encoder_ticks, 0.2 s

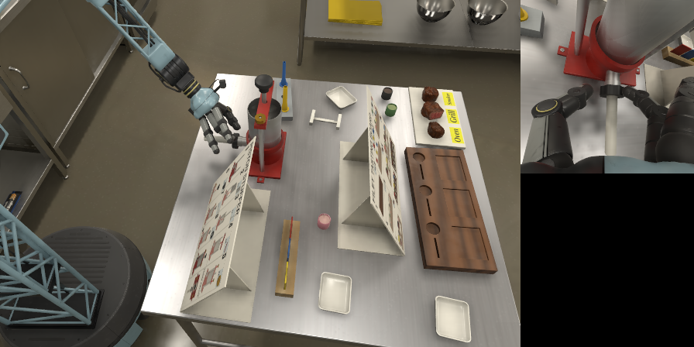R joints 40 60 -21 100 95 -26 32, 342 -725 85, -34 -66 -67, -93 12 35, 51, tips 0 -37 175, 30 122 159, 0 37 178, -30 125 157. Torso joints 568. Base. Camera -524 -845 1024, 59 2 -81, 0 -100 -2
2499,2729,1813,3188,3129,1748,2408,51,0,-37,175,30,122,159,0,37,178,-30,125,157,568,0,0,2048

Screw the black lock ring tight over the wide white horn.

2496,2771,1798,3183,3079,1765,2481,53,0,-39,176,30,126,156,0,37,178,-30,125,157,568,0,0,2048
